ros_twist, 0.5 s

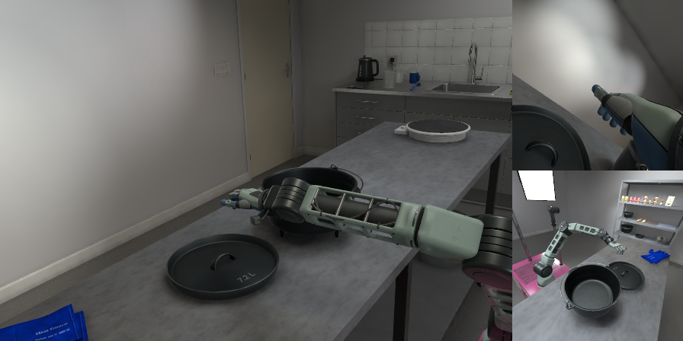R 878 274 1104, 53 -13 -84, 81 -20 55, 0, tips 54 80 67, 20 68 88, 4 71 94, -11 66 89, -26 58 77. Camera 156 1090 1609, 60 -73 -33, -79 -61 -6

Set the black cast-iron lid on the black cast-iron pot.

twist: {linear: {x: 0.041, y: 0.002, z: -0.055}, angular: {x: 0.01, y: 0.01, z: 0.03}}
gripper: {position: 0.000}
thumb: {thumb_x: 0.000, thumb_y: 0.000, thumb_z: 0.000}
index: {index_x: 0.000, index_y: 0.000, index_z: 0.000}
middle: {middle_x: 0.000, middle_y: 0.000, middle_z: 0.000}
ring: {ring_x: 0.000, ring_y: 0.000, ring_z: 0.000}
little: {little_x: 0.000, little_y: 0.000, little_z: 0.000}
